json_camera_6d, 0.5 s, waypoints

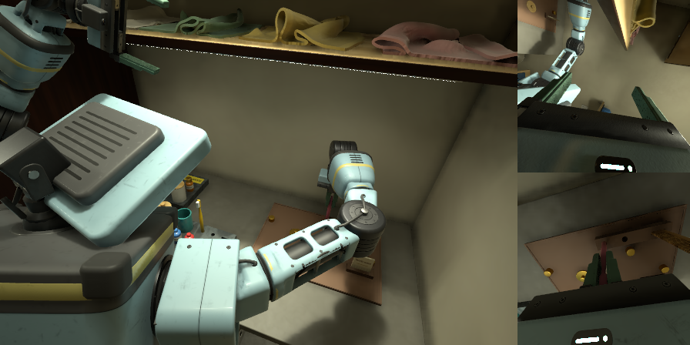R 253 107 956, -3 82 57, 94 22 -27, 11. L -192 -250 504, 91 40 2, 34 -75 -57, 110. Base. Camera 734, 3 -82 -57
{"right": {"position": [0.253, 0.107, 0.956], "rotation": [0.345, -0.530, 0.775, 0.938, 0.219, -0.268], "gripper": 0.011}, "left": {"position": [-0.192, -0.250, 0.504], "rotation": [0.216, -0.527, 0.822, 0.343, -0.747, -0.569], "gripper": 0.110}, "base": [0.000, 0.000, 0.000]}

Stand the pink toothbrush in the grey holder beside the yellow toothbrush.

{"right": {"position": [0.211, 0.072, 0.922], "rotation": [0.345, -0.529, 0.775, 0.938, 0.219, -0.268], "gripper": 0.008}, "left": {"position": [-0.192, -0.250, 0.504], "rotation": [0.215, -0.528, 0.822, 0.343, -0.747, -0.570], "gripper": 0.110}, "base": [0.000, 0.000, 0.000]}
